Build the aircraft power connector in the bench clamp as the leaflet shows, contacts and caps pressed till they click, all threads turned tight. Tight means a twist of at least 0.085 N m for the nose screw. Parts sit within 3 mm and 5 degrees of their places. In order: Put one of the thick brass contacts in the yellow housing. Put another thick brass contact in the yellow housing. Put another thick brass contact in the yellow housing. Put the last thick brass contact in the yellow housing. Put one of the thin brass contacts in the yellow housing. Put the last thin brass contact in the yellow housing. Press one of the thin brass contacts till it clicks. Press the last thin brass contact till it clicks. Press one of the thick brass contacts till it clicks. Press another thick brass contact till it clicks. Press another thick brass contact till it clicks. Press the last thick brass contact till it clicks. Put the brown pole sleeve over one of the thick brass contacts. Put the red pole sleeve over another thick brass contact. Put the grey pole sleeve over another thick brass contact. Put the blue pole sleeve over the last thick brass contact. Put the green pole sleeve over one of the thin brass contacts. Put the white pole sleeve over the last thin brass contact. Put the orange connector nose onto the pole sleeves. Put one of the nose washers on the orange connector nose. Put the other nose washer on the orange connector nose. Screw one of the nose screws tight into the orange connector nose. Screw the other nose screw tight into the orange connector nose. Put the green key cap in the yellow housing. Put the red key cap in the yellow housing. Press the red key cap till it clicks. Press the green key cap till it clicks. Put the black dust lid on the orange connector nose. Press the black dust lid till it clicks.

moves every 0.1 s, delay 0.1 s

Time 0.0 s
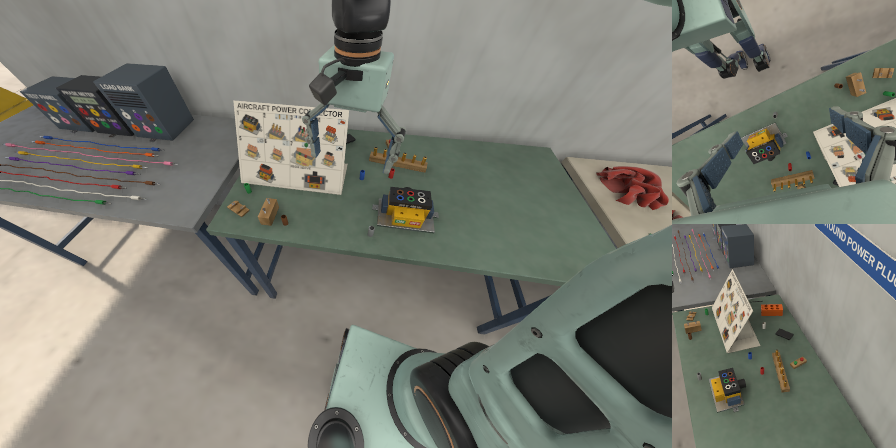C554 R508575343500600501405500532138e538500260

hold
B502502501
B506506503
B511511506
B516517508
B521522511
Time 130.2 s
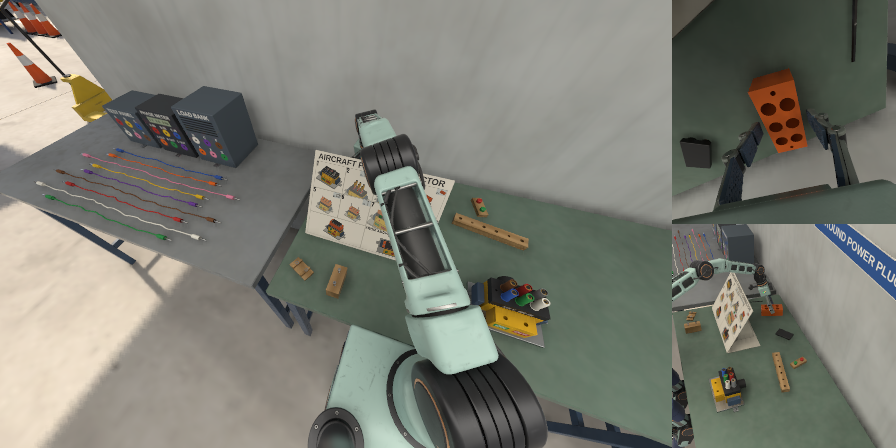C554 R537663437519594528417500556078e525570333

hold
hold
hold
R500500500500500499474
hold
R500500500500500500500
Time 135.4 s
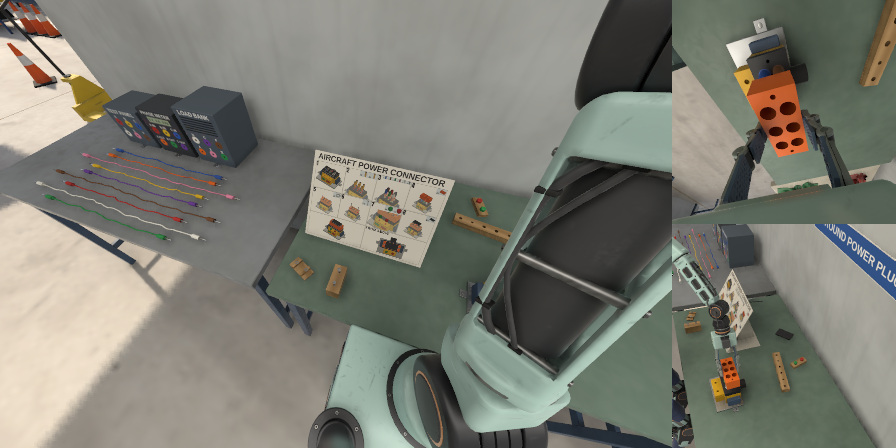C554 R631631300532594489532500595057e547507283

hold
hold
hold
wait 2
R495501502
R491502504
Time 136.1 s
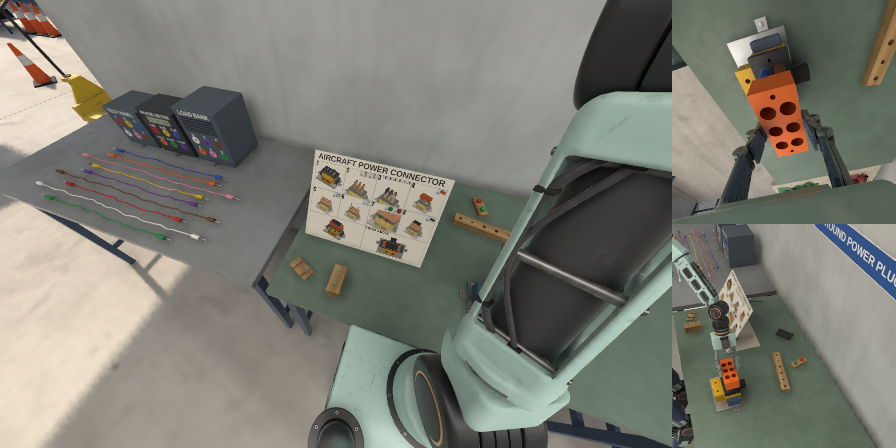C554 R631631300532594489532500595057e547507284

R489503505
R490503504
R494501502
R497500501500500501500
R500503500
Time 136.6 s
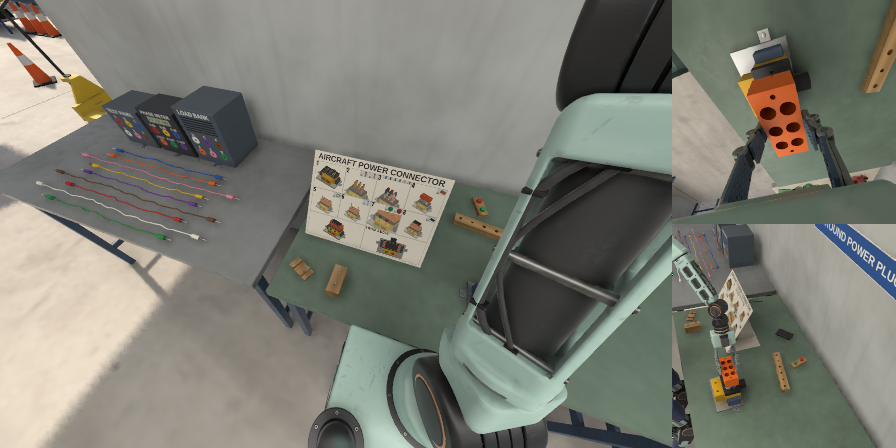C554 R626633302533594489532500595057e544507284

R501506500
R500504500
hold
hold
hold
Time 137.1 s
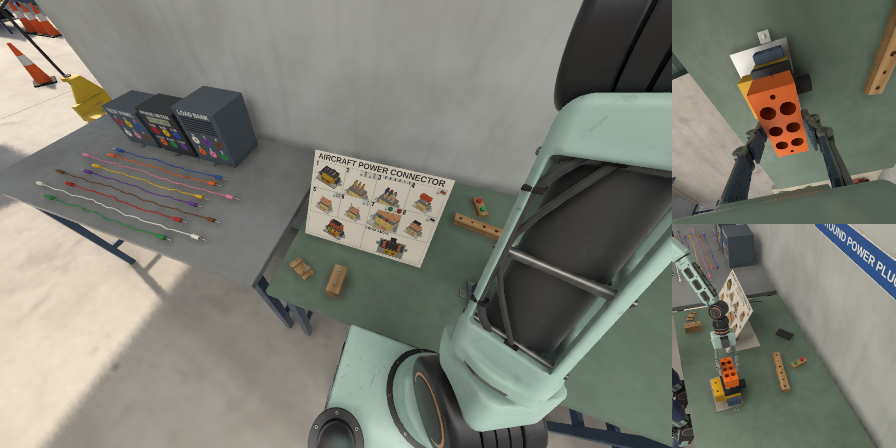C554 R626635302532594489532500595057e545508285

R500509500
R500518500
R500521500
R500517500
R499510500
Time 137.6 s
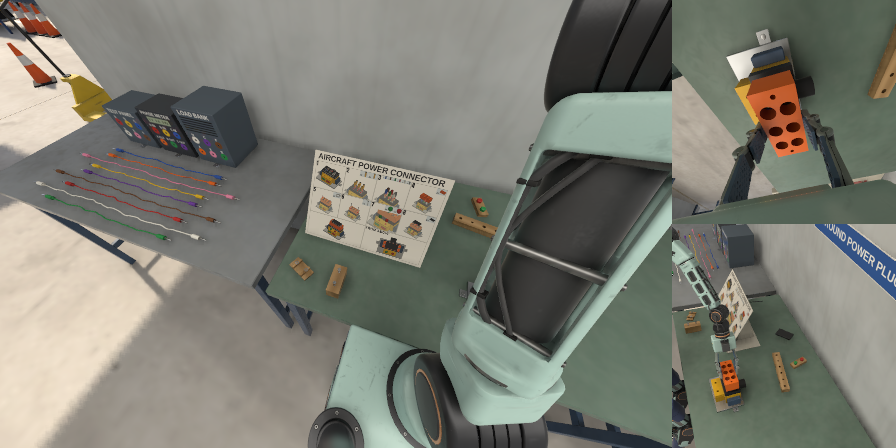C554 R626641302532594489532500595057e547511290

R499503500
hold
hold
R500501500500500500512
hold
R500501500
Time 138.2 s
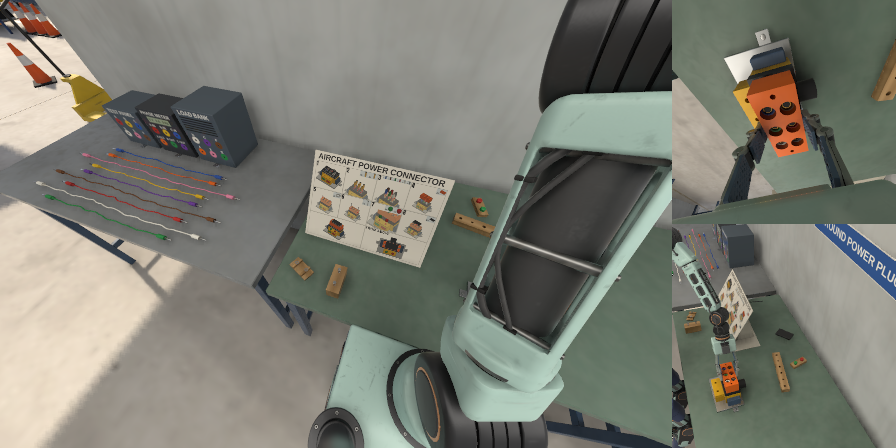C554 R626643302532594489532500595059e549512292

hold
R500492500
R500478500
R493469503500498500500
R481468508500496501500
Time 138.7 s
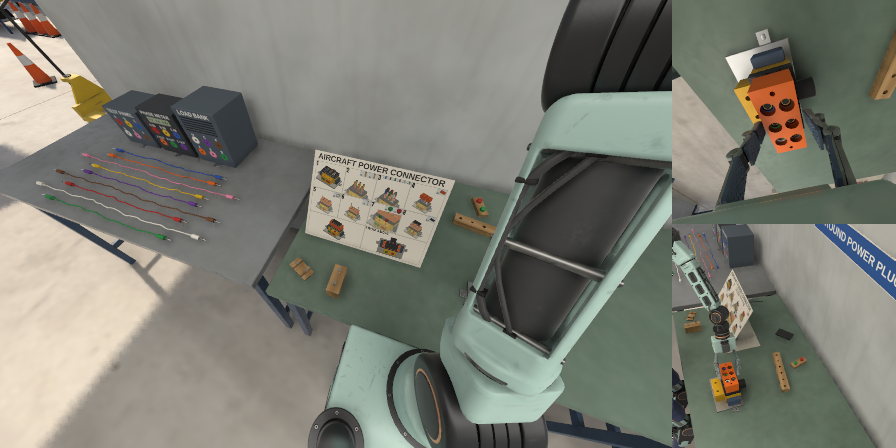C554 R626640302532594489532500595070e547510289

R467479513500494502500
R456495516500492503500
R450505518500491503500
R448508519501490504500
R448509519501490504500
